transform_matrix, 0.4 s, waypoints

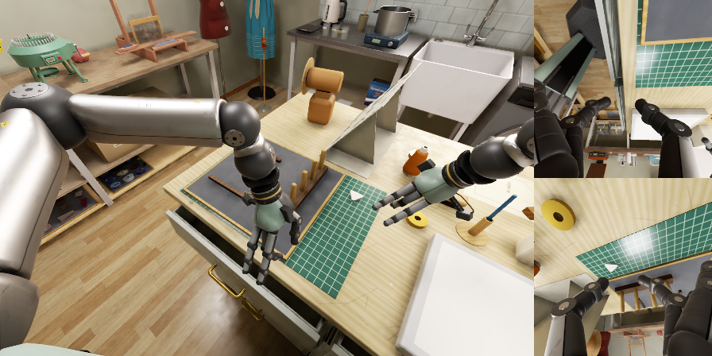R 581 -297 177, 29 28 -92, -68 73 1, 42, tips 0 -30 145, 23 102 129, 0 29 147, -23 99 132. L 396 4 173, -25 -33 -91, 80 -60 0, 35, tips 0 27 145, 23 -102 129, 0 -25 147, -23 -100 132. Base. Head 8 46. Camera 137 12 672, 68 10 -72, 14 -99 0
right matrix: -0.669 -0.684 0.291 0.581 -0.625 0.729 0.279 -0.297 -0.403 0.005 -0.915 0.177; gripper: 0.042; thumb: 0.000 -0.030 0.145; index: 0.023 0.102 0.129; middle: 0.000 0.029 0.147; ring: -0.023 0.099 0.132
left matrix: 0.548 0.799 -0.248 0.396 0.729 -0.602 -0.327 0.004 -0.411 -0.001 -0.912 0.173; gripper: 0.035; thumb: 0.000 0.027 0.145; index: 0.023 -0.102 0.129; middle: 0.000 -0.025 0.147; ring: -0.023 -0.100 0.132
base: 0.000 0.000 0.000
head: 0.144 0.803

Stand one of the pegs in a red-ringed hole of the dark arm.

right matrix: -0.669 -0.684 0.291 0.581 -0.624 0.729 0.280 -0.298 -0.404 0.006 -0.915 0.177; index: 0.023 0.103 0.130; ring: -0.023 0.102 0.129
left matrix: 0.548 0.799 -0.247 0.396 0.728 -0.602 -0.328 0.004 -0.411 0.000 -0.912 0.173; gripper: 0.034; thumb: 0.000 0.026 0.145; index: 0.023 -0.103 0.129; ring: -0.023 -0.103 0.129
base: 0.039 0.046 -0.019
